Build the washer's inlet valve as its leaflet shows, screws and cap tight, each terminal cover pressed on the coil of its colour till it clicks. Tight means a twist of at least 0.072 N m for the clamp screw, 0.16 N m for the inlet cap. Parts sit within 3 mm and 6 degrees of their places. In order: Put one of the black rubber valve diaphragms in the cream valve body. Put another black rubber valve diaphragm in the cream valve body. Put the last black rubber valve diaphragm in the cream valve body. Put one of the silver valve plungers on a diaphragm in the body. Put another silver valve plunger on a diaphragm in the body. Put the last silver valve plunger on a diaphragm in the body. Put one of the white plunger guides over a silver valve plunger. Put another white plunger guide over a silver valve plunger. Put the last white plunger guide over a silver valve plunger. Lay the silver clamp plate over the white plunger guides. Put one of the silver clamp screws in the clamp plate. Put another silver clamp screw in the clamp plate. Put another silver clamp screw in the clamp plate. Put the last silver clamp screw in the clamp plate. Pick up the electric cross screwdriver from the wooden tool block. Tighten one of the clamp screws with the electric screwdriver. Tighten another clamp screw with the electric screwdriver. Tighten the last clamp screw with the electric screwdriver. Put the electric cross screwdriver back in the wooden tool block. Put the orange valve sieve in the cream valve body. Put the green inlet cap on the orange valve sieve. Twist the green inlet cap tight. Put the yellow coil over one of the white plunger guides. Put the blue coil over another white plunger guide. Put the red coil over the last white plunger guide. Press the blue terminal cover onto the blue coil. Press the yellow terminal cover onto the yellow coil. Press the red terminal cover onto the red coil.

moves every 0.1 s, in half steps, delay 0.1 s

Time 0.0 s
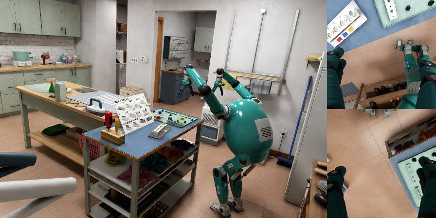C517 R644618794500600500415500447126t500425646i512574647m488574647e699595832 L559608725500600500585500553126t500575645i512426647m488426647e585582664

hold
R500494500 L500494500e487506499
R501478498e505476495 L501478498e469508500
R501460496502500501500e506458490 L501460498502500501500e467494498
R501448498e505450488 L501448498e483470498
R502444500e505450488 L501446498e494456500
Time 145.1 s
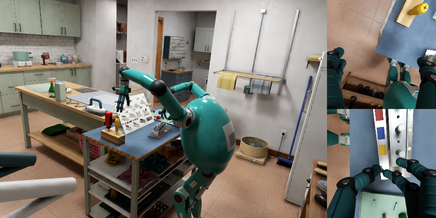C517 R521659709496600491408500538013t500491645i512534647m488509648e575596769 L444607605500600500524500597126t500575645i512426647m488426647e498562555

R430488402e398492434
R436492413497496501500e415490434
R446496426498496504500
R454502438498496504500
R468514457
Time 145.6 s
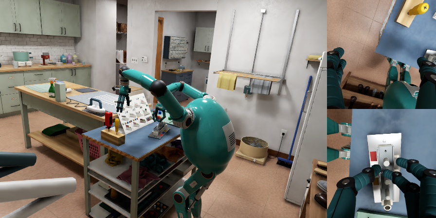C517 R504656684496599489406500534013t500491645i512534647m488509648e548595752 L444607605500600500524500597126t500575645i512426647m488426647e498562555

R482526475
R493520491
hold
hold
hold
hold
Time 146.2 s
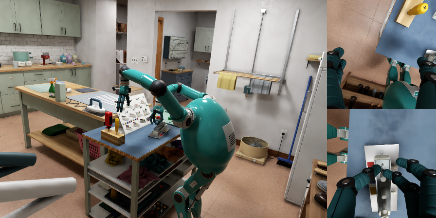C517 R499660678495599489406499533013t500491645i512534647m488509648e543598747 L444607605500600500524500597126t500575645i512426647m488426647e498562555

R500512504498500499500
R500522506
R500522504
R500516500
R501512498
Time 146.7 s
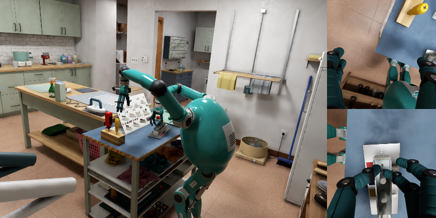C517 R499664678495599488406500533013t500491645i512534647m488509648e543600748 L444607605500600500524500597126t500575645i512426647m488426647e498562555

hold
R500500500
hold
R497500501
R497506501
R497512501
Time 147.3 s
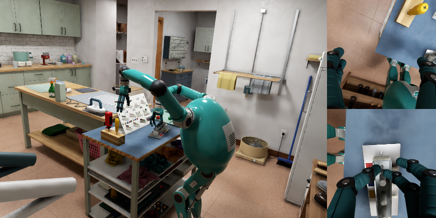C517 R499665678495599488406499533013t500491645i512534647m488509648e543601748 L444607605500600500524500597126t500575645i512426647m488426647e498562555

R497514501
R500512500
R500508500
hold
hold
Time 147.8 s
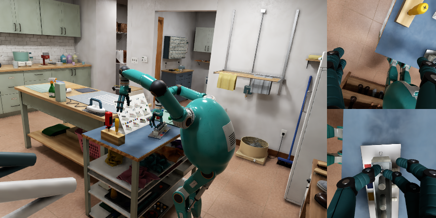C517 R499668678495599488406499533013t500491645i512534647m488509648e542602748 L444607605500600500524500597126t500575645i512426647m488426647e498562555

hold
hold
R500498500
R500494500
hold
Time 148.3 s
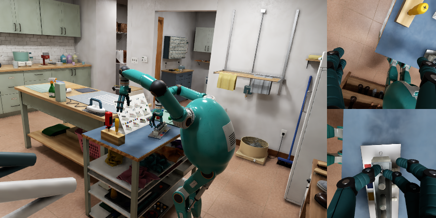C517 R499667678495599488406500533013t500491645i512534647m488509648e542602748 L444607605500600500524500597126t500575645i512426647m488426647e498562555

hold
hold
R500504500
R501506498
hold
hold
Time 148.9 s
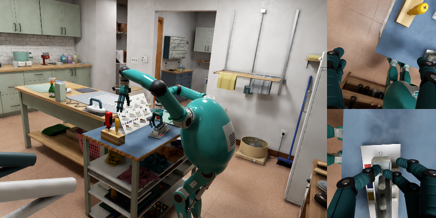C517 R499667678495599488406499533013t500491645i512534647m488509648e542602748 L444607605500600500524500597126t500575645i512426647m488426647e498562555

R498502499
hold
R500502500
hold
R500498500
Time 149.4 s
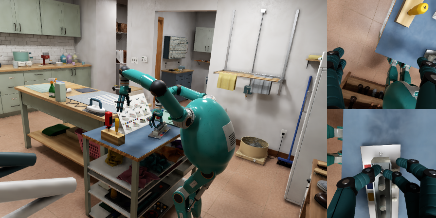C517 R499668678495599488406499533013t500491645i512534647m488509648e542603748 L444607605500600500524500597126t500575645i512426647m488426647e498562555

R500496500
R500496500
hold
hold
hold
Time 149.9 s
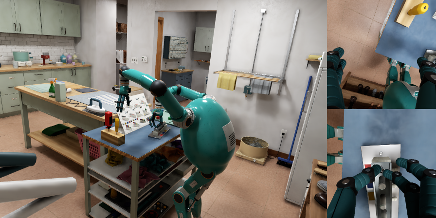C517 R499667678495599488406500533013t500491645i512534647m488509648e542602748 L444607605500600500524500597126t500575645i512426647m488426647e498562555

R501504503
R500506504
R500506504
hold
hold
Rt500500501m500501498
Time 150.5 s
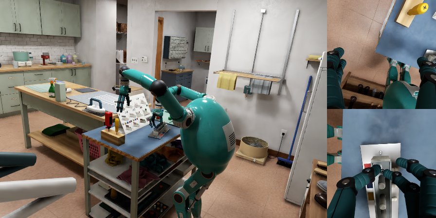C517 R499668679495599488406499533013t500491645i512534647m488509648e543603748 L444607605500600500524500597126t500575645i512426647m488426647e498562555

R500500500t500500502m500501497
R500496500m500501497
R501494498t500502501
R500494500t500503499m500498499
R500498500t500503497m500497501
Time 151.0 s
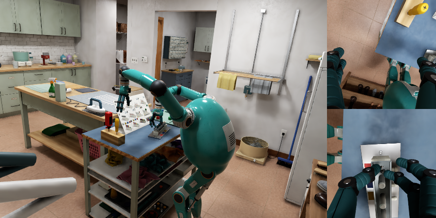C517 R499667679495599488406500533015t500490647i512534647m488511645e543602748 L444607605500600500524500597126t500575645i512426647m488426647e498562555

hold
hold
R499504497
R497506497
hold
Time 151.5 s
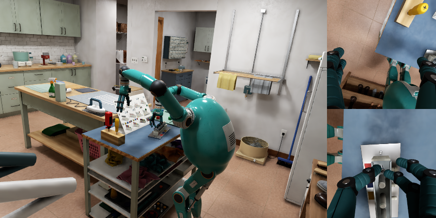C517 R499667679495599488406499533014t500491645i512534647m488511647e543602748 L444607605500600500524500597126t500575645i512426647m488426647e498562555

R498502499
hold
hold
R502502501t500499501m500498500
Rm500497500
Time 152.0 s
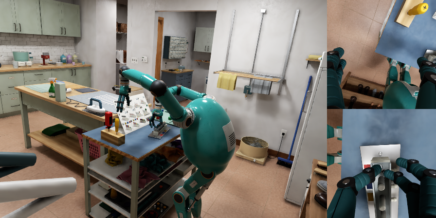C517 R498668678495599488406499533014t500491645i512534647m488511647e542603748 L444607605500600500524500597126t500575645i512426647m488426647e498562555

R500502500t500499501m500495499
Rm500494499
Rt500501500m500495498
Rt500503499
hold
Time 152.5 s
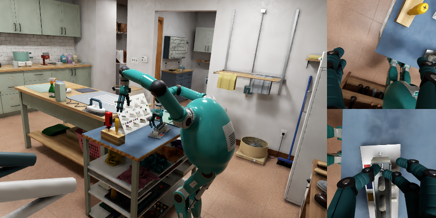C517 R498668678495599488406499533015t500489647i512534647m488508647e542603748 L444607605500600500524500597126t500575645i512426647m488426647e498562555

hold
R500496500
R500492500
hold
hold
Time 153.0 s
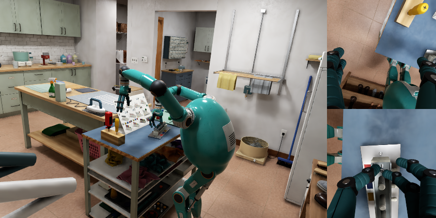C517 R498667678495599488406500533014t500489646i512534647m488508646e542603748 L444607605500600500524500597126t500575645i512426647m488426647e498562555

R500498500
hold
hold
hold
R502504501
R503508499
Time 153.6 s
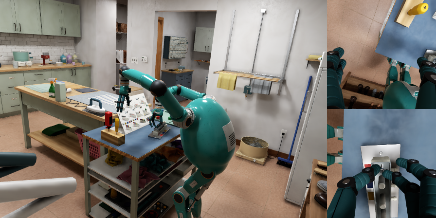C517 R498667678495599488406500533014t500489646i512534647m488508646e542602748 L444607605500600500524500597126t500575645i512426647m488426647e498562555

R503506499
hold
hold
R500502500
hold
R500502500
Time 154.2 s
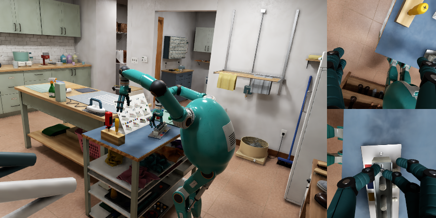C517 R499668678495599488406499533014t500489646i512534647m488508646e542603748 L444607605500600500524500597126t500575645i512426647m488426647e498562555

hold
hold
R500496500
R500492500e504488502
R500492500
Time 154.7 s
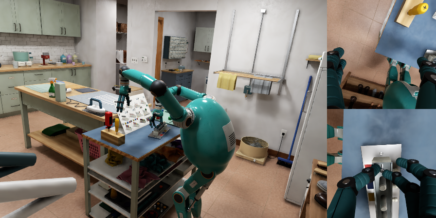C517 R499668678495599488406500533014t500489646i512534647m488508646e542603748 L444607605500600500524500597126t500575645i512426647m488426647e498562555

hold
hold
hold
R499504502
R497506503
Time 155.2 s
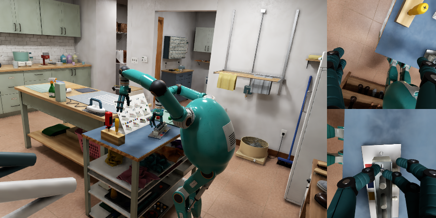C517 R499667678495599488406500533014t500489646i512534647m488508646e543601748 L444607605500600500524500597126t500575645i512426647m488426647e498562555

R497506503
R499502502
hold
hold
R501504498
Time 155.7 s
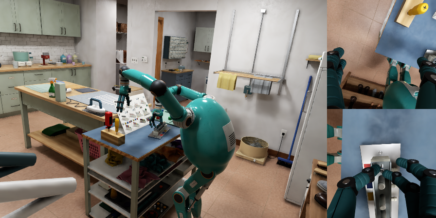C517 R499668679495599488406499533014t500489646i512534647m488508646e543602748 L444607605500600500524500597126t500575645i512426647m488426647e498562555

R501508498
hold
Rt500500499m500503501
Rt500499500
hold
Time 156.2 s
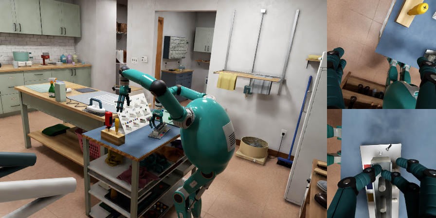C517 R499669678495599488406499533012t500491645i512534647m488507646e542603748 L444607605500600500524500597126t500575645i512426647m488426647e498562555

hold
hold
R499472497503508499500t500493500i500481500m500505500
R492452492505520498500
R471468477509544495500t500495500
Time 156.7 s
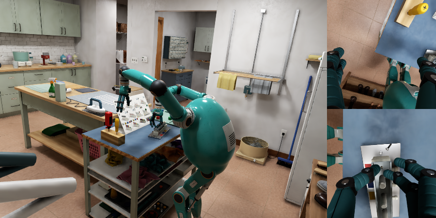C517 R498665678495599489407499537014t500487646i512525647m488511647e542601748 L444607605500600500524500597126t500575645i512426647m488426647e498562555

R453508461513566490500m500502500
R463544469513560490500
R484566487509540493500e472522463
R498566499503520497500e486526486
R500552500
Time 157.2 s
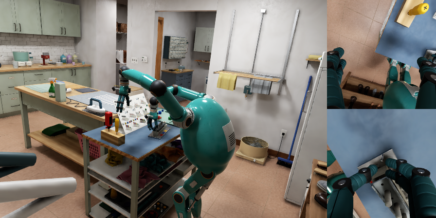C517 R491673672500600500432501574013t500484646i512515647m488514647e533601734 L444607605500600500524500597126t500575645i512426647m488426647e498562555

R500528500
hold
hold
hold
Rm500501500
Rt500491503i500508503m500509503
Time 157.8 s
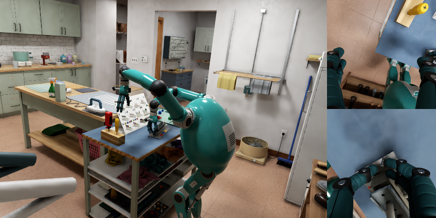C517 R491678672500600499433500574013t500484646i512515647m488514647e532604734 L444607605500600500524500597126t500575645i512426647m488426647e498562555

Rt500472506i500527505m500528505
Rt500454503i500542503m500542503
Rt500455498i500549497m500548497
Rt500466494m500534495
Ri500519495m500519495
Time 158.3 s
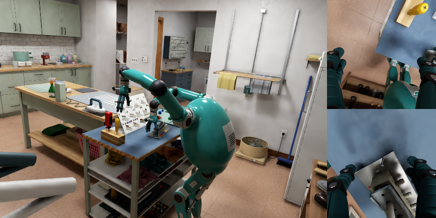C517 R491678672500600499433501574109t500436649i512562650m488562650e532604734 L444607605500600500524500597126t500575645i512426647m488426647e498562555

hold
Rt500498499
Rt500504500i500497500m500496500
Rt500512500i500488500m500488500
Ri500488500m500488500
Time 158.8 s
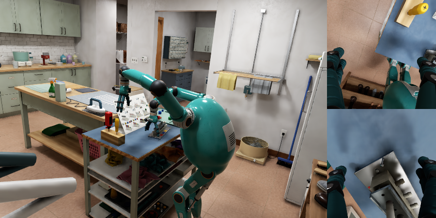C517 R491678672500600499433500574126t500428646i512571647m488571647e532604734 L444607605500600500524500597126t500575645i512426647m488426647e498562555

Rt500509499i500490499m500489499
Rt500507499i500490499m500489499
Rt500506500i500489500m500488500
Rt500506500i500488500m500487500
Rt500507500i500487497m500487495
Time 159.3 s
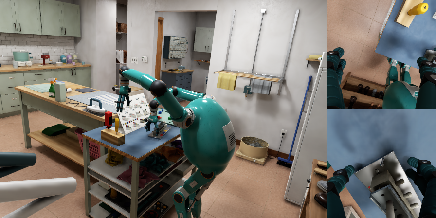C517 R491678672500600499433500574092t500442646i512552647m488551646e532604734 L444607605500600500524500597126t500575645i512426647m488426647e498562555

Rt500508499i500488492m500488490
Rt500509499i500486485m500487485
Rt500509498i500488488m500489489
Rt500509494i500489492m500489494
Rt500510490i500490497m500490498
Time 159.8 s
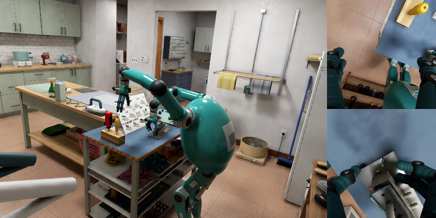C517 R491678672500600499433500574058t500455644i512531632m488530631e532604734 L444607605500600500524500597126t500575645i512426647m488426647e498562555

Rt500513486i500489499m500487499
Rt500511490i500488500m500489500
Rt500508495i500495500m500495500
Rt500506499i500495500m500497500
Rt500505500
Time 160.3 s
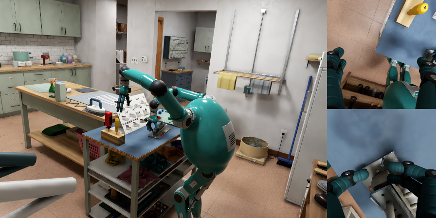C517 R491678672500600499433500574028t500471630i512517631m488516631e532604734 L444607605500600500524500597126t500575645i512426647m488426647e498562555

Rt500509500
hold
Rt500506500
Rt500505500
Rt500503498i500497499m500497499
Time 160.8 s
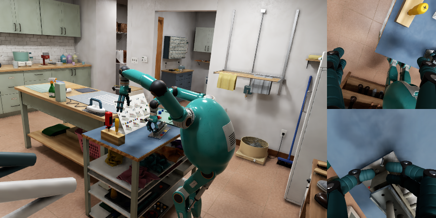C517 R491678672500600499433500574016t500481630i512515631m488515630e532604734 L444607605500600500524500597126t500575645i512426647m488426647e498562555

Rt500502499i500501500m500499500
Rt500501500i500501500
Rm500501501
hold
Rm500501500
hold
R500502500
R500514500
R500528500502502501500
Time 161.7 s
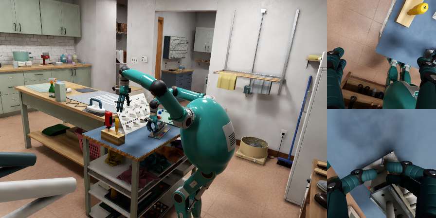C517 R491678672500600499433500574013t500484629i512515631m488515630e532604734 L444607605500600500524500597126t500575645i512426647m488426647e498562555

R500534500
R500534500500502500500
R500530500
R500526500
R500514500
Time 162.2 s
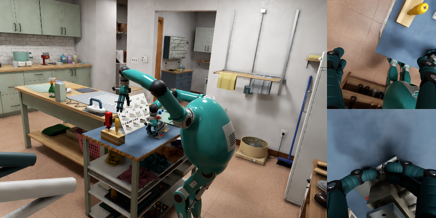C517 R491686672500600500434500575013t500484629i512515631m488515630e532609733 L444607605500600500524500597126t500575645i512426647m488426647e498562555

hold
R500500500
hold
hold
hold
R500502500
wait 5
Rt500505500i500495500m500495500
hold
Ri500495500m500495500
